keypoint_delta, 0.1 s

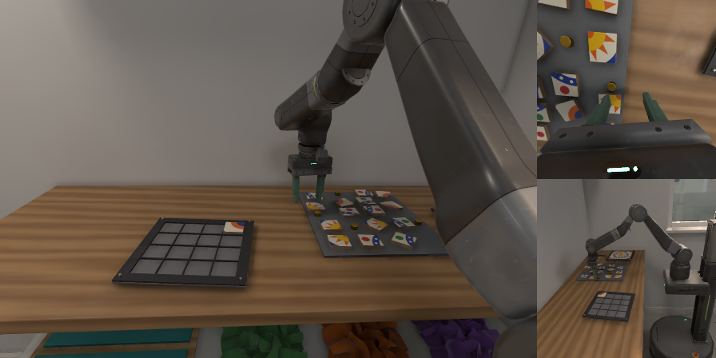R 117 327 755, 0 100 0, -97 0 -25, 57. Base. Camera 387, 1 34 94, 100 -3 0

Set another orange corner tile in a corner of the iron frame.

R548500527502499504504500495 B500500500
